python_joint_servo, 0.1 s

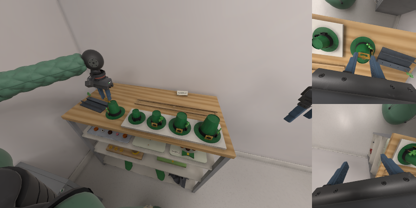R joints 95 82 -79 126 -80 102 -160, 551 -453 216, 0 0 -100, -42 91 0, 89. L joints 83 81 -73 130 95 -99 45, 545 424 158, -1 2 -100, 7 100 1, 33. Torso joints 586. Base. Head 14 39. Camera 140 21 515, 75 19 -64, 25 -97 0
right.servo_j([1.664, 1.436, -1.380, 2.208, -1.392, 1.789, -2.786])
right.gripper.move(0.089)
left.servo_j([1.445, 1.411, -1.267, 2.268, 1.665, -1.736, 0.792])
left.gripper.move(0.033)
torso.move(0.586)
base.move(0.000, 0.000, 0.000)
head.move(0.249, 0.687)

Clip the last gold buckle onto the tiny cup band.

right.servo_j([1.664, 1.437, -1.380, 2.208, -1.392, 1.787, -2.786])
left.servo_j([1.457, 1.339, -1.284, 2.322, 1.681, -1.728, 0.945])
left.gripper.move(0.029)
torso.move(0.587)
head.move(0.251, 0.688)
